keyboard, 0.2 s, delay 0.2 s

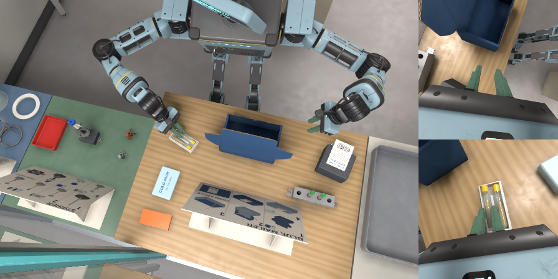R -217 1299 490, 50 79 -34, -57 1 -82, 14. L 312 1160 457, -47 88 7, 14 0 99, 30. Base. Camera 1337, -7 94 33, 100 7 0

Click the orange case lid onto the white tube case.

R> z12
